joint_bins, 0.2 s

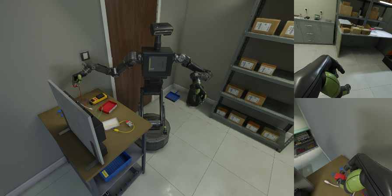R joints -33 35 78 110 38 -69 72, 212 -726 239, 72 -13 -69, -17 -99 1, 4, tips 16 33 125, 16 58 126, 7 45 62, -10 44 56, -22 42 50. L joints 22 61 -22 134 25 -79 115, 483 271 242, 55 -45 -70, -63 -77 0, 19, tips 15 -23 124, 15 -71 125, 7 -44 74, -10 -40 66, -22 -39 59. Torso joints 457. Base. Camera 1308 -200 909, -80 8 -60, 7 100 3

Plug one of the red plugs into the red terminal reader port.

124 137 146 132 131 112 139 0 128 127 129 128 129 129 128 128 128 128 128 128 128 128 128 128 128 128 128 128 128 128 50 128 128 128 128 128 128 128 128 128 128 128 128 128 128 128 128 128 128 128
